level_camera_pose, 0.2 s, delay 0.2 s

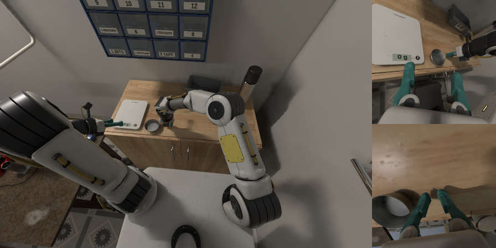R -101 665 438, 1 99 14, 100 0 -2, 14. L -332 535 362, 58 58 57, 82 -39 -43, 72. Camera 692, 0 83 55, 100 0 0
R475666360501599514600500498014 L417634340558558557582461457072

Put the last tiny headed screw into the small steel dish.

R475669361500600501600500498006 L417634341558558557582461457072
